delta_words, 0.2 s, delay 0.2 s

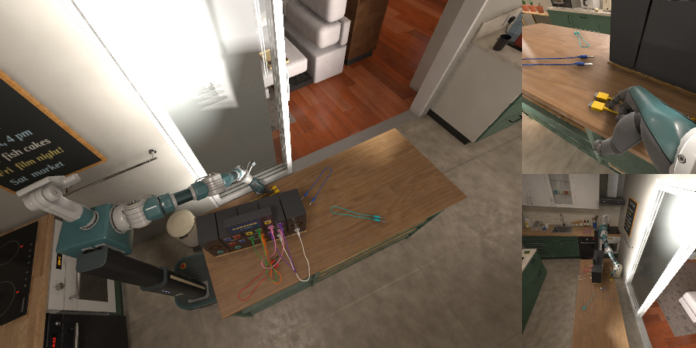R -150 1350 740, 48 83 29, 52 -1 -85, 49, tips 15 3 124, 15 91 125, 6 44 75, -10 41 66, -21 39 60. Base. Camera 2213, -12 84 53, 99 14 0

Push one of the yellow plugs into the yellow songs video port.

R right 3 tipaway 0t500500500i499499500m500500499r500500499l500500500 B500500500
